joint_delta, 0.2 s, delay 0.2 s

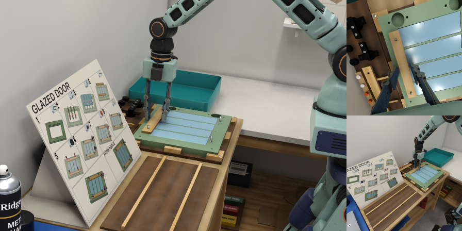R joints -6 46 -17 91 17 46 71, 574 -58 892, 0 0 -100, -100 0 0, 40. Torso joints 393. Base. Camera 198 1592 1534, 18 -92 -35, -97 -22 9

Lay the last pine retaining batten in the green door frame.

R497489496499497511503499 B500500500
